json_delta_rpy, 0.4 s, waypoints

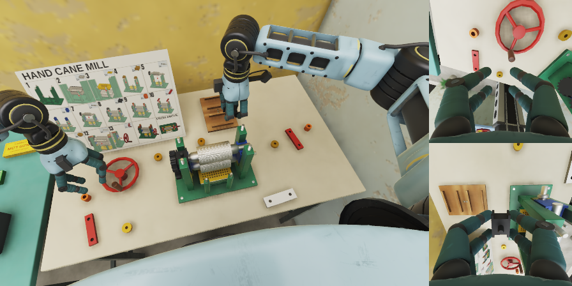R 472 -151 185, 1 0 -100, -100 2 -1, 24, tips 19 -20 130, 19 21 130, -19 20 130, -19 -20 130. L 364 253 153, -26 -8 -96, 37 -93 -2, 29, tips 18 23 131, 19 -23 131, -19 -23 131, -19 23 131. Base. Camera 119 -15 649, 48 -12 -87, -23 -97 0

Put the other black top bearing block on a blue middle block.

{"right": {"position": {"x": -47.3, "y": -1.8, "z": 77.1}, "rotation": {"roll": -0.3, "pitch": 0.8, "yaw": 38.3}, "grip": 0.08, "thumb": {"thumb_x": 0.0, "thumb_y": 14.4, "thumb_z": -5.1}, "index": {"index_x": 0.0, "index_y": -22.9, "index_z": -9.5}, "middle": {"middle_x": 0.0, "middle_y": -22.8, "middle_z": -9.5}, "ring": {"ring_x": 0.0, "ring_y": 22.4, "ring_z": -9.4}}, "left": {"position": {"x": -1.0, "y": 79.3, "z": -75.2}, "rotation": {"roll": -3.7, "pitch": 5.8, "yaw": 7.8}, "thumb": {"thumb_x": 0.0, "thumb_y": 0.0, "thumb_z": 0.8}, "index": {"index_x": 0.0, "index_y": -0.4, "index_z": 0.1}, "middle": {"middle_x": 0.0, "middle_y": 0.0, "middle_z": 0.1}, "ring": {"ring_x": 0.0, "ring_y": 0.6, "ring_z": 0.1}}, "base": {"forward": 0.0, "left": 0.1, "turn_left": 0.0}}
